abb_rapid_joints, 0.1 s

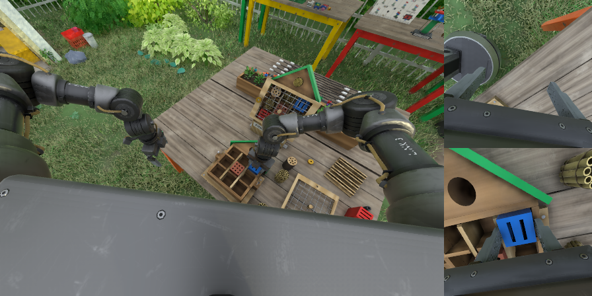R joints 75 16 -116 103 -63 -21 29, 405 -127 84, 0 0 -100, -55 -83 0, 57. L joints 88 48 -123 121 -60 -17 72, 390 325 160, 0 0 -100, 100 7 0, 110. Torso joints 839. Base. Camera 115 8 777, 48 6 -88, 12 -99 0
T_ROB_R: MoveAbsJ [74.9,15.9,-116.3,103.2,-63.0,-21.0,29.2], vmax, fine, tool0;
T_ROB_R: g_MoveTo 57.3;
T_ROB_L: MoveAbsJ [88.4,48.2,-122.6,120.8,-60.3,-17.4,72.1], vmax, fine, tool0;
T_ROB_L: g_MoveTo 110.0;
Set_torso [839.1];
Set_base [0.0,0.0,0.0];

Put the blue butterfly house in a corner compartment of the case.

T_ROB_R: MoveAbsJ [76.3,16.2,-116.4,105.2,-63.5,-20.5,30.7], vmax, fine, tool0;
T_ROB_R: g_MoveTo 68.1;
T_ROB_L: MoveAbsJ [88.6,48.2,-122.6,120.9,-60.4,-17.4,72.2], vmax, fine, tool0;
Set_base [-0.2,0.0,0.0];
